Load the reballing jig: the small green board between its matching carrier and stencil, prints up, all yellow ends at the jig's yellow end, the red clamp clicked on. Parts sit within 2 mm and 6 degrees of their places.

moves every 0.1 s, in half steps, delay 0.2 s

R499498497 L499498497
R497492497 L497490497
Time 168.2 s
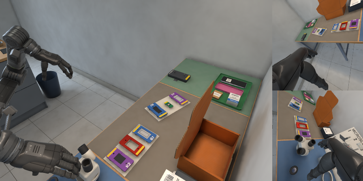C538 R440620315500600500599500517096t515488623i521606624m504606625r487607622l472604602e419589233 L406609420500600500401500483096t515512623i521394624m504394625r487393622l472396602e338619443

R494478498501500498500e503494503 L493478497501500498500e506490500
R493460497e502484505 L491460496e504476500
R491446496e498470506 L491448496501500498500e501460498
R493442497501500498500e492462505 L493440497501500498500e501450496
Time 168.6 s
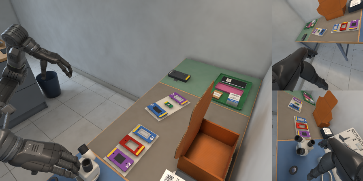C538 R440616315501600500599499517096t515488623i521606624m504606625r487607622l472604602e419587233 L405605420501600500401501483096t515512623i521394624m504394625r487393622l472396602e339616442

R496442499e490458505 L497440497e504450495
R501446498e488458504 L501444498e500448494
R501450498e486458503 L501450498e498452495
R499460497e489462502 L499460497e493458495
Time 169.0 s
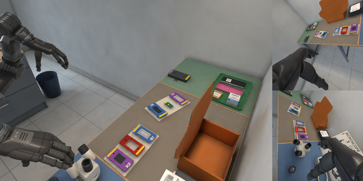C538 R439605315502600500599498517096t515488623i521606624m504606625r487607622l472604602e416579234 L404593420502600500401502483096t515512623i521394624m504394625r487393622l472396602e339606441

R499458497e489460502 L499458497e495458496
R499452497e487456501 L499450497e496452494
R499452497e484454503 L499450497e494450493
R501462498e489462502 L501460496e496458494
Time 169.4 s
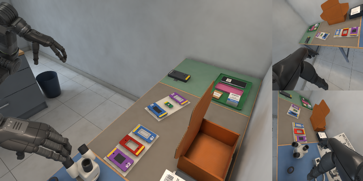C538 R439596315502600500599498517096t515488623i521606624m504606625r487607622l472604602e413570234 L404584420501600500401501483096t515512623i521394624m504394625r487393622l472396602e338597441

R503462497e489462502 L503460499e500460496
R503454499500500500500e488458504 L504454500500500500500e503458493
R501456498499500502500e488458504 L501454498499500502500e503458493
R501466498e490464503 L501464496e500464494
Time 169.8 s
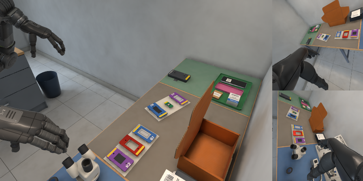C538 R439588315501600500599499517096t515488623i521606624m504606625r487607622l472604602e411562234 L405576420501600500401501483096t515512623i521394624m504394625r487393622l472396602e337588439

R503478497e495474502 L503478497e501476496
R503492497 Le508496497
L503498499
R501500498
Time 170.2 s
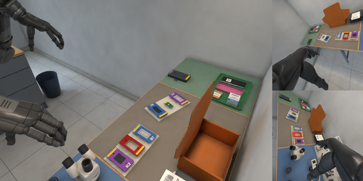C538 R440583315500600500599500517096t515488623i521606624m504606625r487607622l472604602e409557234 L406572420500600500401500483096t515512623i521394624m504394625r487393622l472396602e338583438

hold
R494494498500500500500
hold
L500502496500502500500
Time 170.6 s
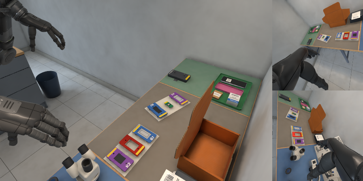C538 R440584315500600500599500517096t515488623i521606624m504606625r487607622l472604602e410557234 L406572420500600500401500483096t515512623i521394624m504394625r487393622l472396602e339584438

L507512492502508501500e483498504
L516534487502518501500e476504506
L527554480500530500500
L538580474500542500500
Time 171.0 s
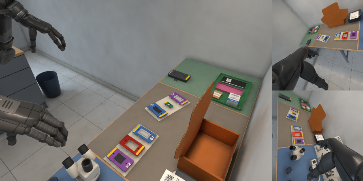C538 R440584315500600500599500517096t515488623i521606624m504606625r487607622l472604602e410557234 L408575419500600501401500489096t515512623i521394624m504394625r487393622l472396602e336584439

L548594469500550500500
L553602467500554500500
L553604467498556499500
L551600468498554499500
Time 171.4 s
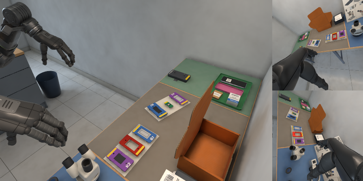C538 R440584315500600500599500517096t515488623i521606624m504606625r487607622l472604602e410557234 L417593414499600501402499521096t515512623i521394624m504394625r487393622l472396602e335591440

L546590470500548500500
L534572477501538498500
L524550481501526498500
L512526490501514498500
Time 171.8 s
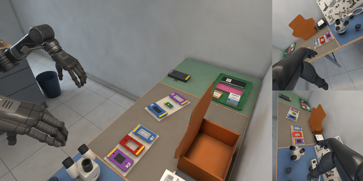C538 R440584315500600500599500517096t515488623i521606624m504606625r487607622l472604602e410557234 L426612409499600500414499552096t515512623i521394624m504394625r487393622l472396602e340598438

L504508495500506500500
L499498497
hold
hold
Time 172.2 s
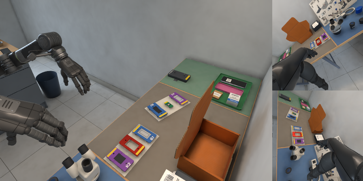C538 R440584315500600500599500517096t515488623i521606624m504606625r487607622l472604602e410557234 L428616408499600500418499557096t515512623i521394624m504394625r487393622l472396602e341599437

L499496497
hold
L498494495
L498492495
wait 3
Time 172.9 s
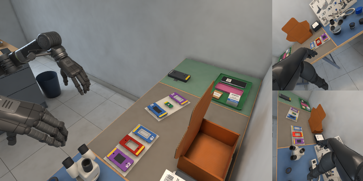C538 R440584315500600500599500517096t515488623i521606624m504606625r487607622l472604602e410557234 L428615407500600500418499557096t515512623i521394624m504394625r487393622l472396602e342599437

hold
B500504497
B501509493
B502514490
B502518487
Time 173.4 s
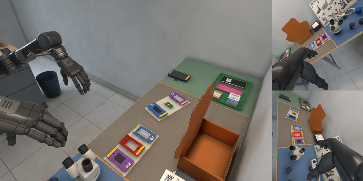C538 R440584315500600500599500516096t515488623i521606624m504606625r487607622l472604602e409557235 L429615407500600501419499558096t515512623i521394624m504394625r487393622l472396602e343599439

B502523482
B503528478
B504532476
B504537472
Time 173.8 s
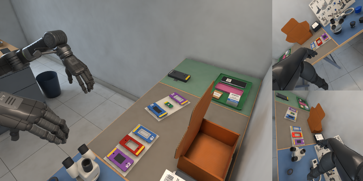C538 R440584319500600500599500511096t515488623i521606624m504606625r487607622l472604602e405557240 L434615411499600501422499562096t515512623i521394624m504394625r487393622l472396602e349599447

B505541469
B505544466
L498498499 B506548464
B507552461
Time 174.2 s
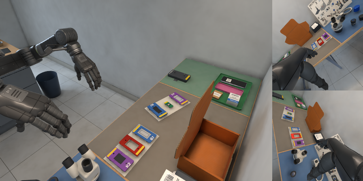C538 R440584325500600500600500502096t515488623i521606624m504606625r487607622l472604602e398557250 L443615418500600501428499569096t515512623i521394624m504394625r487393622l472396602e362599461

B507554459
B507557456
B508560454
B509561453
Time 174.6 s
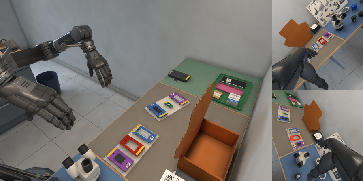C538 R442584332500600500599500489096t515488623i521606624m504606625r487607622l472604602e390557264 L456615425500600501437499578096t515512623i521394624m504394625r487393622l472396602e381599477

B509563452
B509564451
B509566450
B509566449
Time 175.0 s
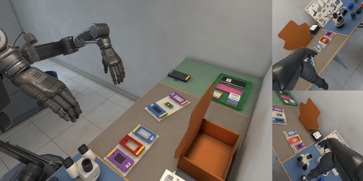C538 R445584342500600500597500475096t515488623i521606624m504606625r487607622l472604602e384557281 L472615431500600501449499586096t515512623i521394624m504394625r487393622l472396602e406599493

B509566450
B509567449
B509566450
B509565450
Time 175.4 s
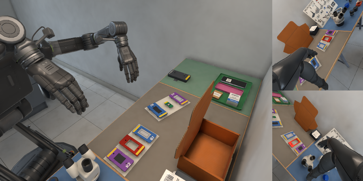C538 R449583350500600500592500460096t515488623i521606624m504606625r487607622l472604602e379557300 L490615434500600501463499593096t515512623i521394624m504394625r487393622l472396602e434599506

B509564450
B509562453
B508560455
B508558455
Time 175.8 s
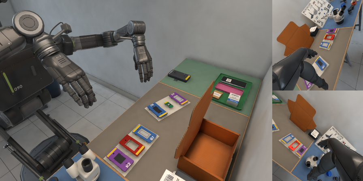C538 R455584358500600500585500447096t515488623i521606624m504606625r487607622l472604602e378557318 L507615435500600501477499597096t515512623i521394624m504394625r487393622l472396602e463599515

B507555457
B507553460
B506549463
B506546465
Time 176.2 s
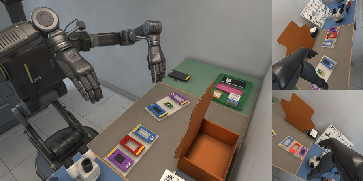C538 R461584364500600500577500436096t515488623i521606624m504606625r487607622l472604602e379557334 L523615433500600501490499600096t515512623i521394624m504394625r487393622l472396602e489599518

B505542468
B504538471
B504534474
B504530477
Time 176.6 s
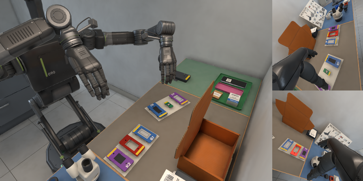C538 R465584368500600500570500429096t515488623i521606624m504606625r487607622l472604602e381557347 L534615431500600501500499600096t515512623i521394624m504394625r487393622l472396602e509599519

B503525481
R498498499 B502520485
B501516488
B501511492
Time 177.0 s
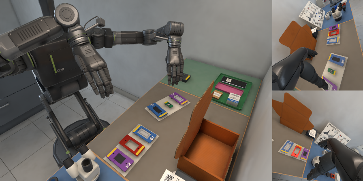C538 R469584370500600500566500425096t515488623i521606624m504606625r487607622l472604602e383557354 L541615429500600501506499600096t515512623i521394624m504394625r487393622l472396602e521599518

B501505496
hold
hold
hold
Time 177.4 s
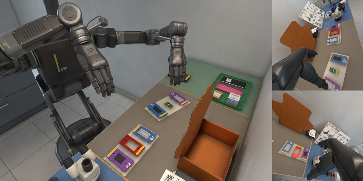C538 R469583371500600500565500424096t515488623i521606624m504606625r487607622l472604602e384557356 L543615428500600501508499600096t515512623i521394624m504394625r487393622l472396602e525599517

hold
hold
hold
hold
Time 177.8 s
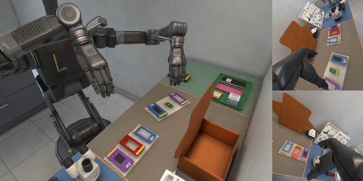C538 R469583371500600500565500424096t515488623i521606624m504606625r487607622l472604602e384557356 L543615428500600501508499600096t515512623i521394624m504394625r487393622l472396602e525599518

hold
hold
R497498501 Li501500500r500508501l500501501
Li502500500m501500500r500538496l502520507
Lm502500500r502562471l505552498
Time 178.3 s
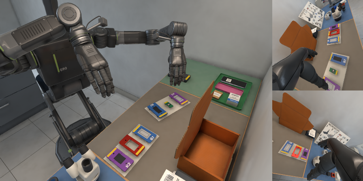C538 R469583371500600500565500424096t515488623i521606624m504606625r487607622l472604602e384557356 L543615428500600501508499600096t515512623i521394624m504394625r487394622l472396602e525599518

Li502500500r503551451l507561471
Lr503523453l505538452
Ll502511465
Ll500499484
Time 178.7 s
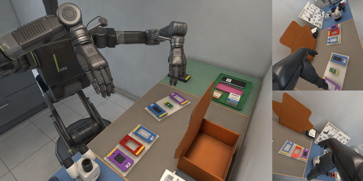C538 R469583371500600500565500424096t515488623i521606624m504606625r487607622l472604602e384557356 L543615428500600501508499600096t515512623i524395624m506394625r490459582l478459587e525599518

Lr500500498
R493498497 L494500498500504500500t500495501i500509501m500506500r500500499l500500497
R486498491500502500500 L489504494500512500500t500489501i500514501m500511500
R474498479500504500500 L480514486500526500500t500488501i500513500m500512500
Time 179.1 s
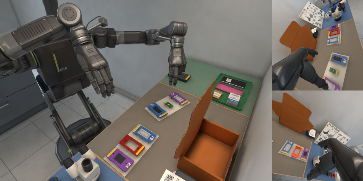C538 R469583371500600500565500424096t515488623i521606624m504606625r487607622l472604602e384557356 L543615428500600501508499600096t515512623i524395625m506394625r490460567l479461560e525599517

R460498465500506500500 L468524477500544500500t500487500i500511500m500512500
R447498454500508500500 L456534468500562500500t500493500i500505500m500510500
R440498449500508500500 L447544459500576500500t500494500i500503500m500505500
R438498449500508500500 L444558457500582500500t500496500i500502500
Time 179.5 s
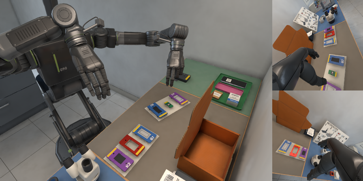C538 R464583366500600500562500422096t515488623i521606624m504606625r487607622l472604602e377558353 L538619425500600501530499596070t515496624i524413625m506410625r490460566l478461559e525602511

R439496447501510498500 L445574458500580500500t500486500i499507500m500505500r500500498l501499499
R437496446500510500500 L456590468500564500500t500497500i500502500m500502500r500500499l501500500
R437496446500510500500 L473602481498538499500t500502500i500498500e491538473
R440498449500510500500 L488594493498516499500r500500501l500500501
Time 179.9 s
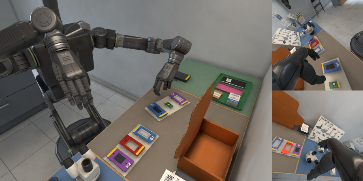C538 R453583355500600500557500418096t515488623i521606624m504606625r487607622l472604602e365561350 L528632416500600501574499567055t515487624i523418625m506416625r490460565l479461559e525609497

R445498453500508500500 L496568500
R453498461500508500500 L497538501
R466498472
R479498483 L500502500500500500500
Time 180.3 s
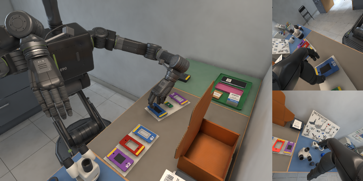C538 R441583345500600500552500415096t515488623i521606624m504606625r487607622l472604602e355564349 L526649415500600500582500558061t515491624i524415625m506415625r490460566l479461560e524615497

hold
hold
hold
hold
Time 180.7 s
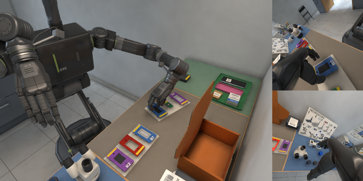C538 R438583342500600500551500414096t515488623i521606624m504606625r487607622l472604602e353565349 L526650415500600500582500558061t515491624i524415625m506415625r490460566l479461560e524615497

hold
hold
R497496503 L499498504
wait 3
L498506499
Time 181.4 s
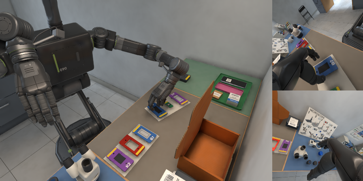C538 R438583342500600500551500414096t515488623i521606624m504606625r487607622l472604602e353565349 L526650415500600500582500558061t515491624i524415625m506415625r490460566l479461560e524615497

L498516499
L498530499
L498536499
R497498501 L497534501
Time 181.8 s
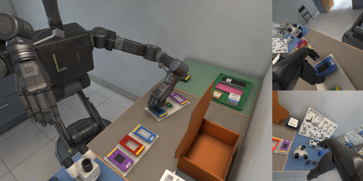C538 R438583342500600500551500414096t515488623i521606624m504606625r487607622l472604602e353565349 L526653415500600500582500558061t515491624i524415625m506415625r490460566l479461560e523616497

L497524501
L497510501
hold
L499498502
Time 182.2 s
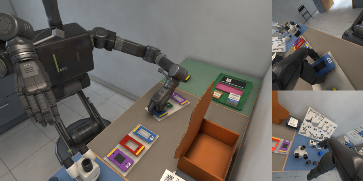C538 R438583342500600500551500414096t515488623i521606624m504606625r487607622l472604602e353565349 L526659415500600500582500558061t515491624i524415625m506415625r490460566l479461560e522618497

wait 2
Lt500494500i500505500m500506500
Lt500490500i500511500m500510500
Lt500495500i500502500m500502500l500500499
Lt500490499i500502500m500503499r500500497l500500498
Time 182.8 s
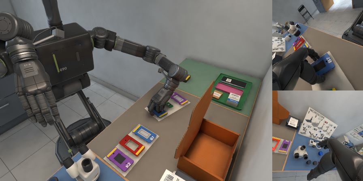C538 R438583342500600500551500414096t515488623i521606624m504606625r487607622l472604602e353565349 L526659415500600500582500558053t515488625i524420626m506420626r490460566l479461560e522618497

Lt501483497i499505499m500506498l500500497
Lt501483497i499508499m500508498r500500497l501500497
Lt501483498i499510499m500510498r500500497
Lt501483498r500500497l501499498
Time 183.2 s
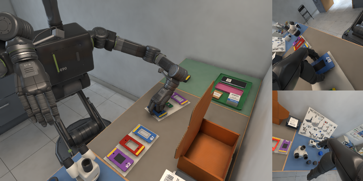C538 R438583342500600500551500414096t515488623i521606624m504606625r487607622l472604602e353565349 L526659415500600500582500558051t515485624i523419625m506419625r490460563l479461557e523618497

Lm500510498r500500497l500500498
Lr500500497l500500498
hold
L497496501t501482497r499499498l500499498
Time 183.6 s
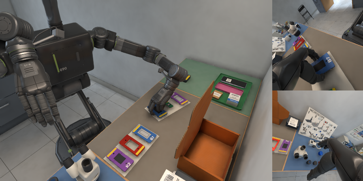C538 R438583342500600500551500414096t515488623i521606624m504606625r487607622l472604602e353565349 L526659415500600500582500558051t515486624i523420625m506420625r491460559l479460554e523618497

L497484501
L497466501
L499436502r500499498l500499499
L503412510500498500500
L523404545500494500500e513456528
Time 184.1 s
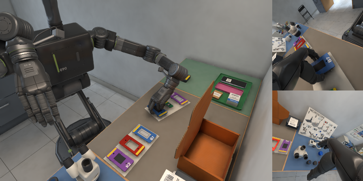C538 R438583342500600500551500414096t515488623i521606624m504606625r487607622l472604602e353565349 L526655415500600500582500558051t515486624i523420625m506420625r490459558l479459552e523616497

L545416585502492501500r500498499l500499499e510454564
L564446618500488500500
L571474634500488500500
L573492639500486500500
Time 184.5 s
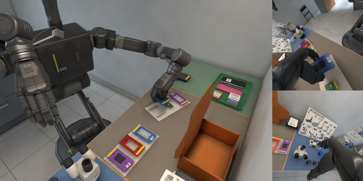C538 R437583342500600500551500414096t515488623i521606624m504606625r487607622l472604602e353565349 L532638426500600500579500561051t515486624i523420625m506420625r490457556l478458551e525608509

L573496639502486501500
L575498640502486501500
L575496640500486500500
L573498639500486500500
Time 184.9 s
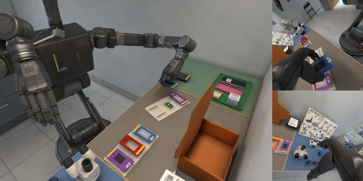C538 R438583342500600500551500414096t515488623i521606624m504606625r487607622l472604602e353565349 L547636453500600500573500569051t515486624i523420625m506420625r490457556l478458551e521603528

L572498638502486501500
L572502637503486499500
L569510629503488499500e496486509
L553534603503490499500
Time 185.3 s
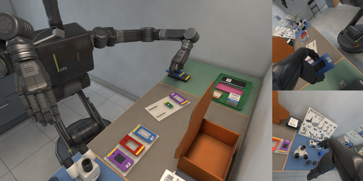C538 R438583342500600500551500414096t515488623i521606624m504606625r487607622l472604602e353565349 L562636481499600499566501575051t515486624i523420625m506420625r490457556l478458551e517599537

L536552569
L517554534503498499500
L505540510
L497520501
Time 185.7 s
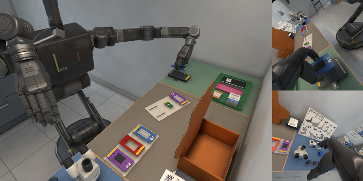C538 R438583342500600500551500414096t515488623i521606624m504606625r487607622l472604602e353565349 L572644500500600500561500579051t515486624i523420625m506420625r490457556l478458551e518599536

hold
hold
L498498499
hold
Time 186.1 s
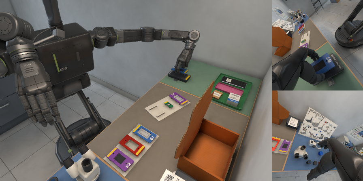C538 R438583342500600500551500414096t515488623i521606624m504606625r487607622l472604602e352565349 L572648500500600501561500579051t515486624i523420625m506420625r490457556l478458551e517600537

L498500499498500499500
L498502499
L498506499
L499510497498500499500
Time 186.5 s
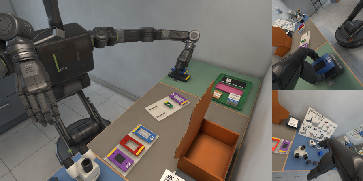C538 R438583342500600500551500414096t515488623i521606624m504606625r487607622l472604602e353565349 L573649500500600500561500579051t515486624i523420625m506420625r490457556l478458551e517600537

L501514498
L498518499
L498518499
L497518501
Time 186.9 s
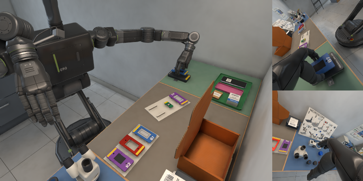C538 R438583342500600500551500414096t515488623i521606624m504606625r487607622l472604602e353565349 L573652500500600499561500579051t515486624i523420625m506420625r490457556l478458551e518601536

L498512499
hold
hold
Lt500486499i500507500m500507499
